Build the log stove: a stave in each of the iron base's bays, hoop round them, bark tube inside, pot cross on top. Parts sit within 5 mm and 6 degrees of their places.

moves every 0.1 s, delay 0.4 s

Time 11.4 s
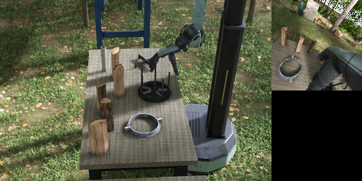C537 R542782674496599489404500527115t519487648i527625649m505626650r484626645e594771748

hold
B500500499
B500500495
B500500489
B500500483
B500500479
B500500474
B500500469
R499500501 B500500465
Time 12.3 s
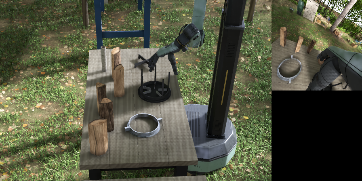C537 R540782676496599489404499529115t519487648i527625649m505626650r484626645e593771749

B500500461
B500500456
B500500452
B500500449
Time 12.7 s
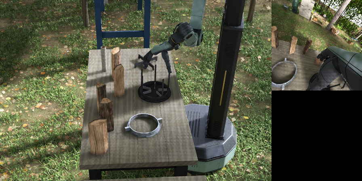C537 R531782684495599489407499537115t519487648i527625649m505626650r484626645e589771752

B500500446
B500500442
B500500439
B500500437
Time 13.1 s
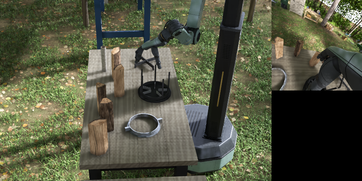C537 R518782698494599490413500550115t519487648i527625649m505626650r484626645e585771757

B500500436
B500500434
B500500433
B500500432
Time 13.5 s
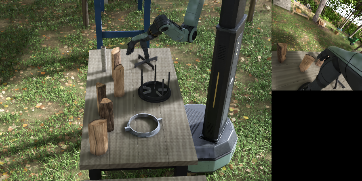C537 R504782719492599491424500565115t519487648i527625649m505626650r484626645e581771765

B500500431
R500500501 B500500431
B500500432
B500500433
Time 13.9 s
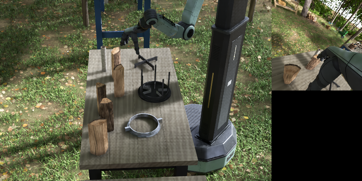C537 R494782745490599493439500579115t519487648i527625649m505626650r484626645e578771774

B500500434
B500500435
B500500437
B500500439
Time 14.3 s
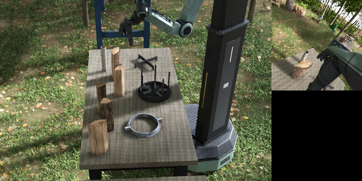C537 R488782773489599495457500590115t519487648i527625649m505626650r484626645e577771784

B500500442
B500500446
R500499499 B500500449
B500500452
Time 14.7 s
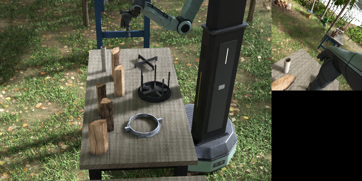C537 R489782801488599497476500597115t519487648i527625649m505626650r484626645e578771793

B500500455
B500500460
B500500465
B500500469
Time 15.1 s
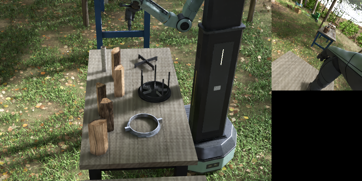C537 R494782823488599499492500600115t519487648i527625649m505626650r484626645e581771800

B500500473
R500500499 B500500478
B500500484
B500500489
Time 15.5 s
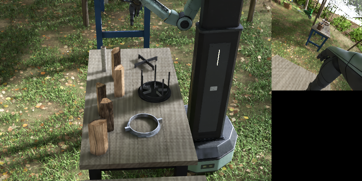C537 R500782838488599501504500600115t519487648i527625649m505626650r484626645e583771804

B500500494
B499500499
B494500502
B486500505
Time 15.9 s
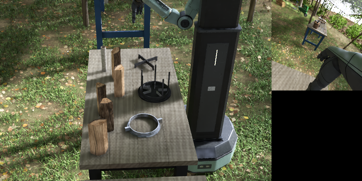C537 R503782845488599502511500599115t519487648i527625649m505626650r484626645e584771806

B478500507
B470500510
B463500512
B458499513
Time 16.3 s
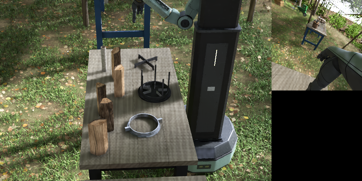C537 R504782844488599501511500599115t519487648i527625649m505626650r484626645e584771804

R500500499 B453499515
B448499515
B444499516
B441499517
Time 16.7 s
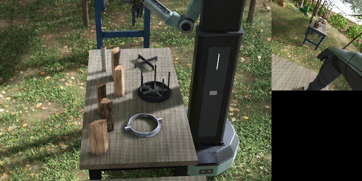C537 R503782826488599501508500600115t519487648i527625649m505626650r484626645e584771786

B439499518
B439499518
B439499518
B440499518
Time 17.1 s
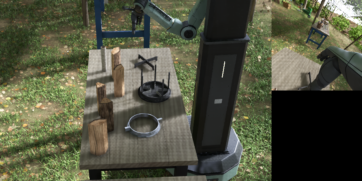C537 R502782796488599501503500600115t519487648i527625649m505626650r484626645e585771760

B442499518
B445499517
B449499515
B454499513
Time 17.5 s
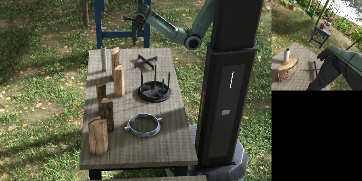C537 R503782761488599500497499600115t519487648i527625649m505626650r484626645e589771730

B460499511
B466500509
B473500507
B480500507
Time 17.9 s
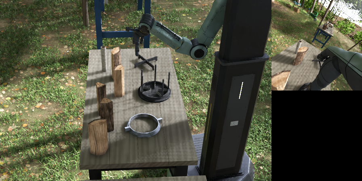C537 R506782731488599500492499600115t519487648i527625649m505626650r484626645e593771706

B488500505
B495500502
hold
hold
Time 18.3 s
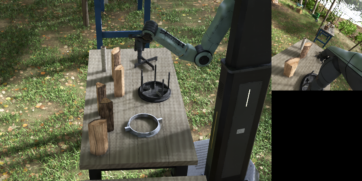C537 R508782714488599500489499599115t519487648i527625649m505626650r484626645e595771692

hold
hold
R496500509500495503500t500502501i500498501m500498500r500498500
R490500522499490507500t500505501i500495501m500495500r500495500
